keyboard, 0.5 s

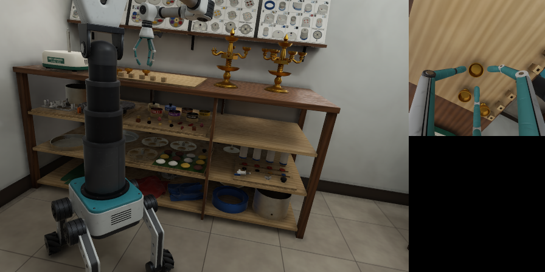R -341 133 1607, -1 100 0, -12 0 -99, 61, tips 0 -37 200, 32 18 199, -32 18 199. Base. Camera 1016, 3 33 94, 100 -10 0

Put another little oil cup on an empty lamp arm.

> d2 f34 w2
